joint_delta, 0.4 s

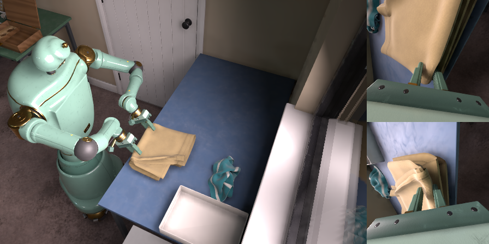R joints 102 10 -124 115 -164 90 8, 465 -37 51, 59 -3 -81, -81 3 -59, 25. L joints 56 40 -75 124 53 -103 18, 475 133 54, 60 -4 -80, -80 4 -60, 25. Torso joints 298. Base. Camera 961 -765 1338, -20 60 -77, 95 31 0

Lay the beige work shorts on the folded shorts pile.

R517484491537499524531501 L487509499540521458537501 T499 B500500500
